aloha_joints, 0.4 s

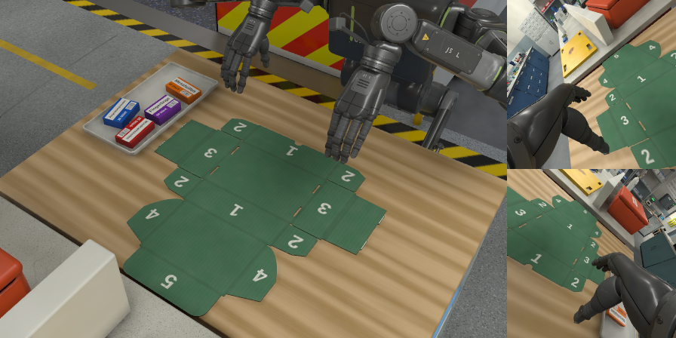R joints 97 52 -58 137 74 -107 76, 400 -176 138, 0 0 -100, 100 0 0, 96, tips 15 -12 123, 21 106 124, 4 106 125, -13 107 122, -28 104 102. L joints 113 37 -72 100 72 -96 59, 544 140 213, 0 0 -100, -100 0 0, 96, tips 15 12 123, 21 -106 124, 4 -104 125, -13 -107 122, -28 -104 102. Torso joints 190. Base. Camera 1329 466 953, -58 -40 -71, -56 83 0
[1.965, 0.642, -1.258, 1.742, 1.265, -1.683, 1.033, 1.00, 0.015, 0.012, 0.123, 0.021, -0.106, 0.124, 0.004, -0.104, 0.125, -0.013, -0.107, 0.122, -0.028, -0.104, 0.102, 1.691, 0.899, -1.006, 2.384, 1.289, -1.861, 1.327, 1.00, 0.015, -0.012, 0.123, 0.021, 0.106, 0.124, 0.004, 0.106, 0.125, -0.013, 0.107, 0.122, -0.028, 0.104, 0.102, 0.190, 0.000, 0.000, 0.000]

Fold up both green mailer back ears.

[1.965, 0.643, -1.258, 1.743, 1.265, -1.683, 1.033, 0.74, 0.015, 0.012, 0.123, 0.016, -0.106, 0.124, 0.006, -0.044, 0.078, -0.010, -0.040, 0.070, -0.021, -0.038, 0.067, 1.691, 0.899, -1.006, 2.384, 1.290, -1.861, 1.327, 1.00, 0.015, -0.012, 0.123, 0.021, 0.106, 0.124, 0.004, 0.106, 0.125, -0.013, 0.107, 0.122, -0.028, 0.104, 0.102, 0.190, 0.000, 0.000, 0.000]
